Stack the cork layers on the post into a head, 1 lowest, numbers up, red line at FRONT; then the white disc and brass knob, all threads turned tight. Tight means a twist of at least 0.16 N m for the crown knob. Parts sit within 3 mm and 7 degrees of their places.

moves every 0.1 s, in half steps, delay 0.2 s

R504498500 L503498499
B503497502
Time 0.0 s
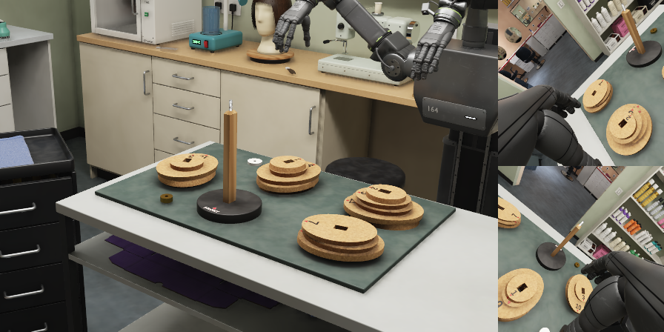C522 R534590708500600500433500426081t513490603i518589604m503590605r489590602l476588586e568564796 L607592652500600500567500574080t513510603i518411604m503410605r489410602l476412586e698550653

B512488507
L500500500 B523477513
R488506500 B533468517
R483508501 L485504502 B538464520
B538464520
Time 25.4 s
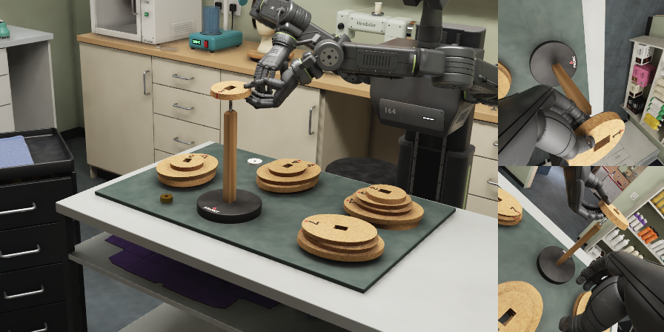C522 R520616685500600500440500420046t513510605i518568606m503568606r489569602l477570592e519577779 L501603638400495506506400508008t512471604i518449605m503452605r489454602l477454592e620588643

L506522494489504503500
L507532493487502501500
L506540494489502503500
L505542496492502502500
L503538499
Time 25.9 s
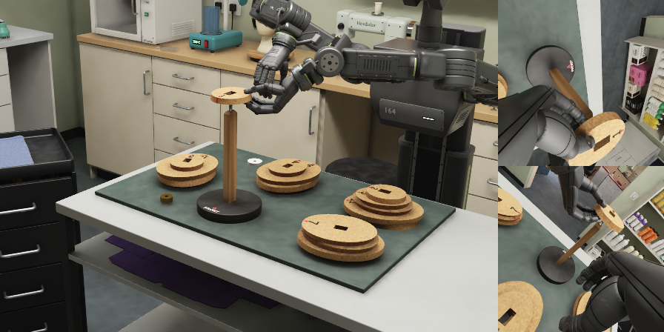C522 R520616685500600500440500420046t513510605i518568606m503568606r489569602l477570592e519577778 L502609637400494508507401515008t512471604i518449605m503452605r489454602l477454592e621589642

L504530500
hold
L504508500
hold
hold
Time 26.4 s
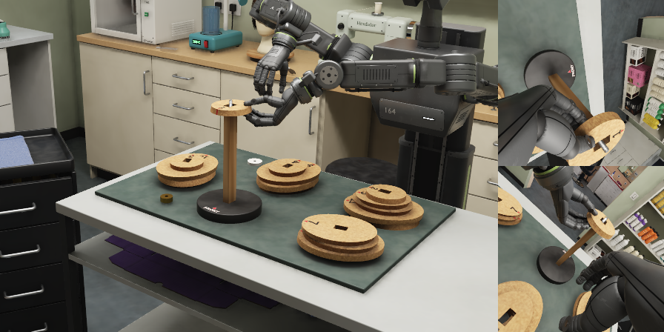C522 R520616685500600500440500420046t513510605i518568606m503568606r489569602l477570592e519577779 L502614637401494508508402516008t512471604i518449605m503452605r489454602l477454592e622591641

hold
hold
Le498518496
Le498532492
Le496548488
Le495550490
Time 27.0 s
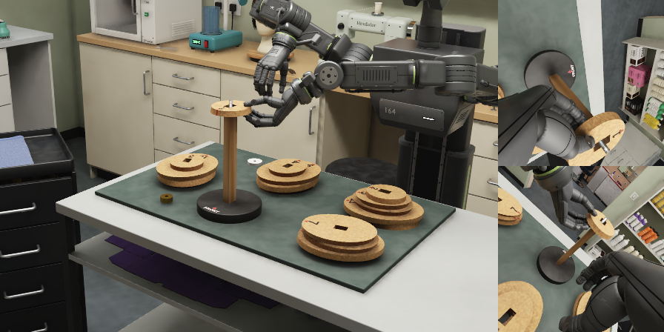C522 R520616685500600500440500420046t513510605i518568606m503568606r489569602l477570592e519577779 L502614637401494509508402516008t512471604i518449605m503452605r489454602l477454592e621593640

hold
hold
hold
hold
hold
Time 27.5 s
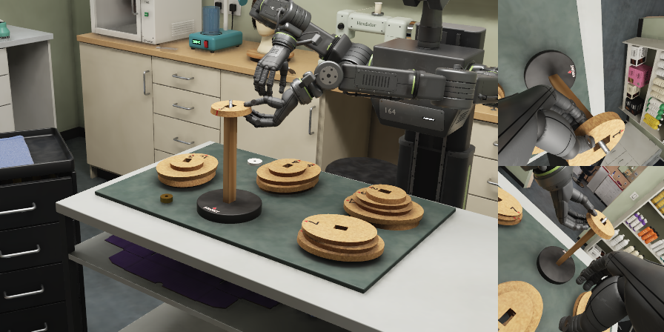C522 R520616685500600500440500420046t513510605i518568606m503568606r489569602l477570592e519577779 L502614637401494508508402516008t512471604i518449605m503452605r489454602l477454592e621599639

R504496500t500502500i500499500m500499500r500498500l500499500 Lt499492498i500505499m500504499r501502499
Rt500507499i500497499m500497499 Lt500499500i500501500m500501500r500501500
Rt500503500i500499500m500498500 L502500501t500501500i500499500m500499500r500499500l500499500
Rt499500500m500499500 L502502501t500501500i500498500m500498500r500498500l500498500
Rt500498500 L500508500t500501500i500497500m500497500r500497500l500497500
R502498501 L500518500t500502500i500497500m500497500r500497500l500497500
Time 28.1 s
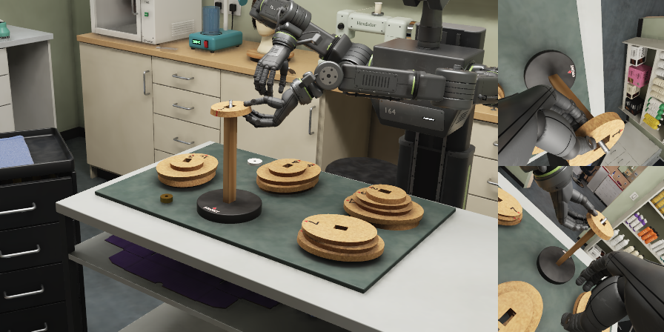C522 R520615685500600500440500420041t513514605i517567605m503566606r489567602l477569592e519577779 L502614637401494508508402516012t513474605i518448605m503450605r489453602l477454592e621599639

L500536500t500507500i500493500m500492500r500490500l500490500
L502558501t500512499i500488500m500487500r500485500l500485501
L504582500t500514499i500486500m500486500l500482500
L506602501m500489500r500490500
R504498500 L506614501r500493500l501492499
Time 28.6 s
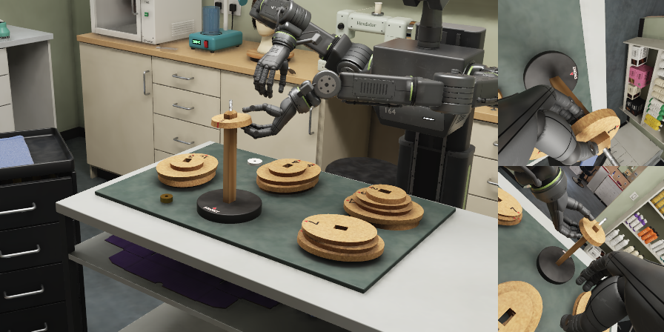C522 R520615685500600500440500420042t513512604i517567606m503566606r489567602l477569592e519577779 L501622637401494508508402516034t513484605i518436606m503438605r489439602l476438592e621603639

L506620501t500502500i500499500
L508618503499500497500
L508614503500500493500l500499500
L511600502501500484500
L512582500501500472500
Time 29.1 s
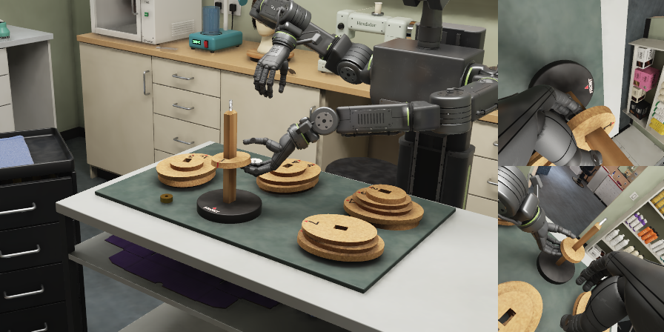C522 R520615685500600500440500420042t513512604i517567606m503566606r489567602l477569592e519577779 L502648637400496508506401516045t512490604i518432605m503432605r489432602l477430592e620615638

L518560502501500461500
L522542502501500453500
L536526503501500453500e484496514
L551512501501500461500
R507500497 L573496496501498475500
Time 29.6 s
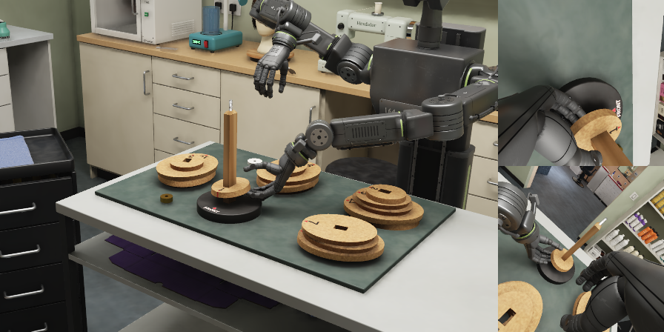C522 R520615685500600500440500420042t513512604i517567606m503566606r489567602l477569592e519577779 L505660636402519508482403516045t512490604i518432605m503432605r489432602l477430592e617617641

R513504494500502500500 L595480488502498489500
R532510482500508500500 L618464477503496499500
R553518467500516500500 L637448470505494508500
R583528450501524498500e524438413 L648438463505494510500
R608538433501532498500e538424380 L655430460506494513500
